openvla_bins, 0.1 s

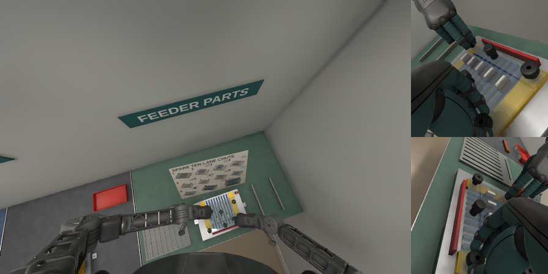R 200 472 817, 0 36 93, -100 -1 1, 16, tips 14 31 124, 23 63 125, 6 62 124, -10 42 56. L -7 437 831, 0 35 94, -100 -2 0, 16, tips 16 -30 124, 23 -61 126, 6 -61 125, -10 -43 56. Base. Head 0 69. Camera 993, 0 -36 -93

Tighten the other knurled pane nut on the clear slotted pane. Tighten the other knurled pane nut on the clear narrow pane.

128 128 128 129 140 160 4 128 128 128 128 128 128 128 128 128 127 129 127 128 128 128 127 141 159 3 128 128 128 128 128 128 128 128 128 128 128 128 128 128 128 128 128
